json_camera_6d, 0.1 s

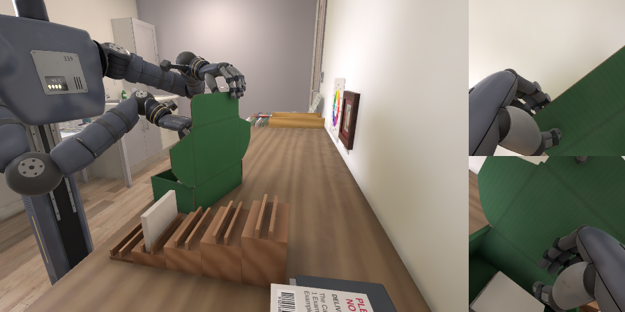R -102 -10 675, 37 92 14, 84 -27 -47, 18, tips 15 31 124, 21 64 125, 4 65 125, -13 66 121, -28 67 109. L -12 -160 643, 44 89 -12, -59 39 70, 22, tips 14 -28 124, 21 -65 126, 4 -65 126, -12 -66 122, -28 -68 109. Camera 327, -2 -95 -31
{"right": {"position": [-0.102, -0.010, 0.675], "rotation": [0.392, -0.287, 0.874, 0.842, -0.270, -0.467], "gripper": 0.018, "thumb": [0.015, 0.031, 0.124], "index": [0.021, 0.064, 0.125], "middle": [0.004, 0.065, 0.125], "ring": [-0.013, 0.066, 0.121], "little": [-0.028, 0.067, 0.109]}, "left": {"position": [-0.012, -0.160, 0.643], "rotation": [-0.671, 0.244, -0.701, -0.594, 0.389, 0.704], "gripper": 0.022, "thumb": [0.014, -0.028, 0.124], "index": [0.021, -0.065, 0.126], "middle": [0.004, -0.065, 0.126], "ring": [-0.012, -0.066, 0.122], "little": [-0.028, -0.068, 0.109]}}

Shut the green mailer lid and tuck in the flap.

{"right": {"position": [-0.105, 0.004, 0.681], "rotation": [0.294, -0.292, 0.910, 0.913, -0.195, -0.358], "gripper": 0.019, "thumb": [0.015, 0.030, 0.124], "index": [0.021, 0.064, 0.126], "middle": [0.004, 0.064, 0.125], "ring": [-0.013, 0.065, 0.121], "little": [-0.028, 0.067, 0.109]}, "left": {"position": [-0.012, -0.160, 0.642], "rotation": [-0.671, 0.244, -0.701, -0.594, 0.388, 0.704], "gripper": 0.012, "thumb": [0.015, -0.033, 0.124], "index": [0.021, -0.059, 0.126], "middle": [0.004, -0.060, 0.126], "ring": [-0.012, -0.061, 0.122], "little": [-0.028, -0.064, 0.109]}}
